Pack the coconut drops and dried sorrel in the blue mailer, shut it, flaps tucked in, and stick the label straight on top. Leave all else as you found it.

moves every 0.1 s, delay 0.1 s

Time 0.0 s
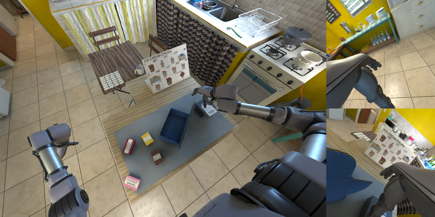C562 R564655350500600500449500586096t515488623i526605624m505606625r484606622l460602603e638587278 L357676273494600506562499579096t515512623i526395624m505394625r484394622l460398603e419627220

hold
R496497500500498501500t500503501i500497501m500496500r500496500l501497501e499506498 L501503501500499502500t500497501i500503501m500504500r500504500l501503501
R490493500501496503500t500507501i499493501m500493500r501493500l501495503 L502508502499497505500t500493501i499507501m500507500r501507500l501505503
R480486502502493506500t500510501i499490501m500490500r501490500l501493503 L503515503497496509500t500490501i499510501m500510500r501510500l501507503
R470478503503490508500t500511500i499490500m500490500r501490500l501494503 L505521505496494513500t500489500i499510500m500510500r501510500l501506503
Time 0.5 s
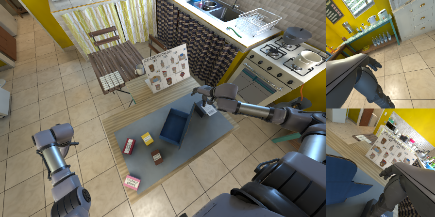C562 R561653350497600501446498584092t515493624i525599626m505601625r484600622l461598605e638589278 L357678274489599504559503580092t515507624i525401626m505399625r484399622l461402605e420628220

R461473504503489509500t500510500i499491500m500489500r501490500l501495502 L506522505497494516500t500490500i499509500m500511500r501510500l501505502
R457471504503490509500t500510500i499490500m500489500r501490500l501494502 L507520507498496519500t500490500i499510500m500511500r501510500l501506502
R455472502503491508500t500511500i499490500m500489500r501490500l502492502 L506516507498499519500t500490500i499510500m500511500r501511500l502508502
R453474500503491508500t500511500i499490500m500489500r501489500l502491501 L505513508499501519500t500489500i499510500m500511500r501511500l502509501
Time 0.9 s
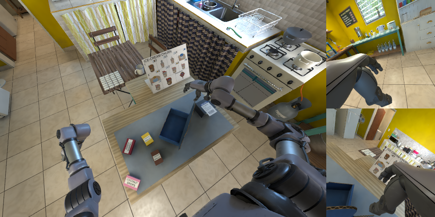C562 R544641352484599504435486575065t515506624i524586626m505587625r486587622l463590608e628612276 L359687276465594499551520584065t515494624i524413626m505413625r486413622l463410608e428629226

R453477499503491509500t500511500i499490500m500489500r501489500l502490501 L504509509501503519500t500498500i500499500m500501500r500505500l502508501
R452479497504490511500t500501500i500497500m500499500r501494500l502491500 L504507511502505519500t500491499i500503499m500502499r500505500l502508500
R457482497505489512500t500507499i500496499m500498499r500495500l502492500 L504505512502506519500t500501500i500502500m500502500r500501500l500501500
R466485498505489511500t500499500i500497500m500498500r500498500l500500499 L502503513503507517500t500497500i500505500m500505500r500503500l501503500
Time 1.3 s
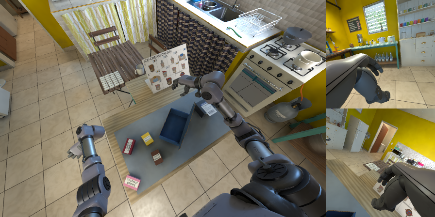C562 R523631352469595506428473563047t515516624i523577626m505578625r487576622l466578609e604632280 L360690280440580503548533581051t515485624i524419625m505419625r486421622l465421609e436630231

R476489499504491510500t500503500i500495500m500495500r500497500l500499500 L502501514504509516500t500497500i500502500m500501500
R483492499503494508500t500503500m500496500l501497500 L502500515505511516500t501484498i499507499m500502499
R492496499502497504500t501512499i500495499 L502499515505512514500t499500500i500502500m500501500
R497498500501498502500t500501500i500499500m500499500l500498500 L502498516505512513500t500498500i500503500m500502500
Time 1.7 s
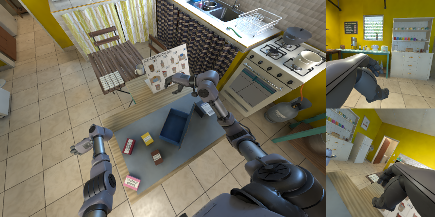C562 R513627351457590507425460553038t515520624i523572626m505573625r487573622l466574609e596635281 L360690287425563517551539577038t516476624i523425625m505423625r487423622l466423609e441630234

Rt500501500i500499500 L502498516506513512500t499507501i500498500m500501501
Rt499497500i500502500 L501497517507515512500
L500498516506516510500t500503500
Rt500499500 L499497516506516509500
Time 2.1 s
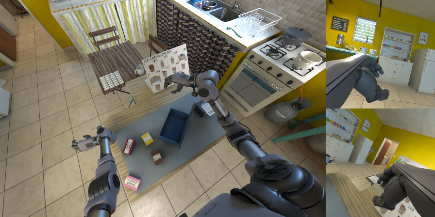C562 R512627351456590507425459552035t515522624i523571625m505573625r487573622l466573609e596635282 L360688295421547539559543569043t515482624i523424625m505424625r487423622l466423609e444632233

L499498516506516508500
L498499515505517507500
L496499513504518505500
L494500510504519504500
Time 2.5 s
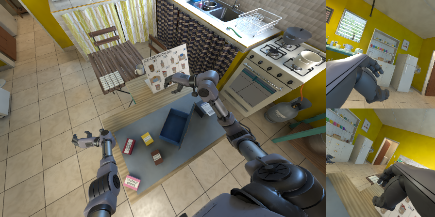C562 R513627351456590507425459552036t515522624i523572625m505573625r487573622l466573609e596635281 L360687303429535561570545556044t515483624i523424625m505424625r487423622l466423609e444633233

L492501505502519503500
L489502502501519501500
L486502497499519500500
L482503492497519500500
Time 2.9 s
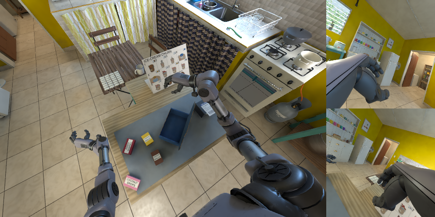C562 R513627351456590507425459552036t515522624i523572625m505573625r487573622l466573609e596635281 L357687306448532579582545536044t515483624i523424625m505424625r487423622l466423609e443637226

L480502486494518499500
L480501482492517498500
L484500479490516497500
L490498479490516497500
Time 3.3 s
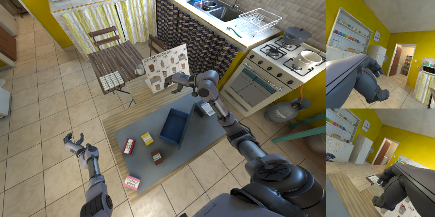C562 R513627351456590507425459552036t515522624i523572625m505573625r487573622l466573609e596635282 L350689300471541586589545508044t515483624i523424625m505424625r487423622l466423609e437641214

L499496482490516498500
L507497485490516497500
L517497488490516497500
L526498491490516496500
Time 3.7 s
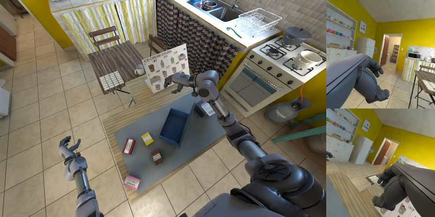C562 R513627351456590507425459552036t515522624i523572625m505573625r487573622l466573609e596635282 L351688293493555583589541480044t515483624i523424625m505424625r487423622l466423609e433645198

L534501493491516495500
L541504495491516494500
L545507494490515493500
L547510492488513493500
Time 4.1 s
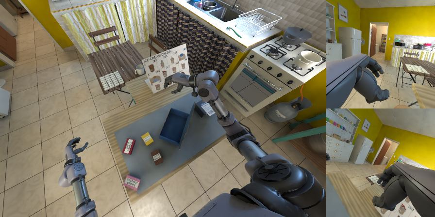C562 R512627351456590507425459552036t515522624i523572625m505573625r487573622l466573609e596635282 L367690289516566573584530455044t515483624i523424625m505424626r487423622l466423609e435647187

L546513488485508493500
L539515484484501493500
L530514482484495495500
L522512481484491496500
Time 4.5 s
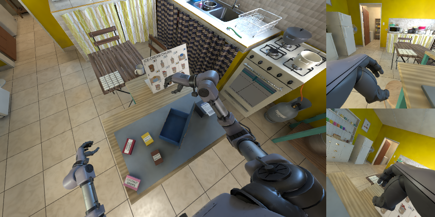C562 R513627351456590507425459552036t515522624i523572625m505573625r487573622l466573609e596635281 L386696282528578556583510445044t515483624i523424625m505424625r487423622l466423609e444651181

L515508482486488498500
L511504483488486500500
L508502483490484501500
L506500484491484502500
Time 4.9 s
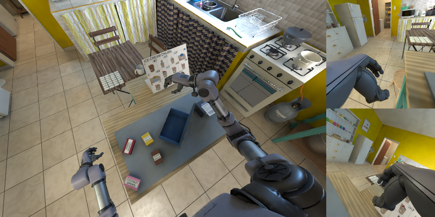C562 R512627351456590507425459552036t515522624i523572625m505573625r487573622l466573609e596635281 L391699274520588544592499461044t515483624i523424625m505424626r487423622l466423609e456653180

L505497485493484503500
L504495486494484504500
L504496489495486503500
L502496493497490503500
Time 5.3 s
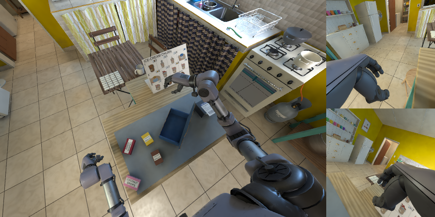C562 R513627351456590507425459552036t515522624i523572625m505573625r487573622l466573609e596635281 L393698266506592538599500484044t515483624i523424625m505424626r487423622l466423609e465654181

L501497496499494502500
hold
L500500500
hold
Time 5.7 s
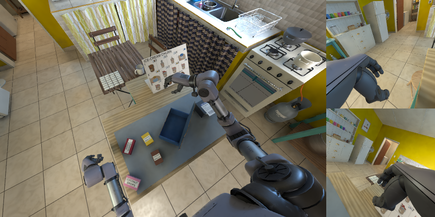C562 R513627351456590507425459552036t515522624i523572625m505573625r487573622l466573609e596635281 L393697265501593536600502492044t515483624i523424625m505424626r487423622l466423609e469654182

hold
R500498500 L500498500
R500492500e499492500 L500491500e500492500
R500483500e499483500 L500483500e500483500
